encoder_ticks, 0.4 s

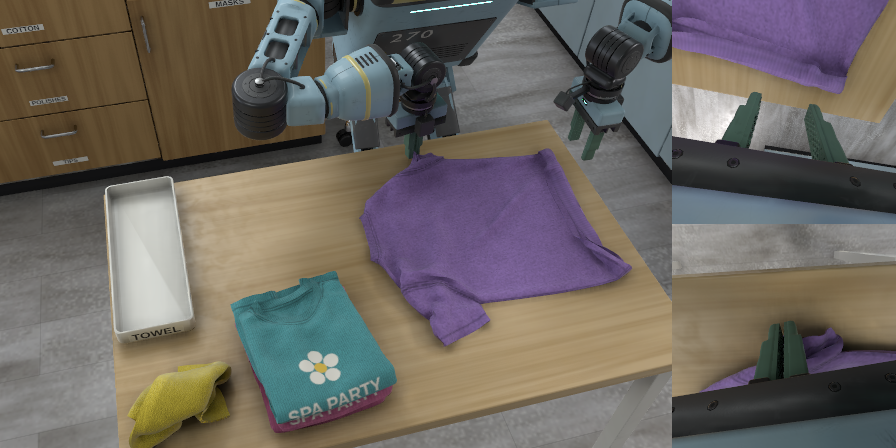R joints 116 35 -91 137 82 -90 92, 329 -108 808, 0 1 -100, -18 98 1, 3. L joints 147 40 -110 113 -75 79 -23, 473 176 894, 0 0 -100, -100 0 0, 47. Torso joints 318. Base. Camera 1364 -532 1828, -64 16 -75, 24 97 1
3370,2441,1010,3608,2986,1021,3096,3,3719,2508,792,3331,1198,2947,1791,47,318,0,0,2048

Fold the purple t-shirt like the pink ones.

3373,2442,1006,3613,2988,1024,3100,1,3719,2507,791,3331,1198,2947,1791,47,318,0,0,2048
